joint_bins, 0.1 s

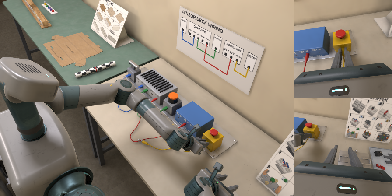R joints 75 66 -97 134 19 -68 -94, 611 -321 164, 78 0 -63, 0 -100 0, 45. L joints 70 6 -98 86 20 -78 -85, 739 -77 63, 76 -1 -65, 0 -100 1, 12. Torso joints 742. Base. Camera 45 -562 1100, 42 60 -68, 81 -58 -1

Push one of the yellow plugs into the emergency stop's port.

127 127 127 128 124 133 124 89 128 128 128 129 128 127 128 71 128 128 128 128
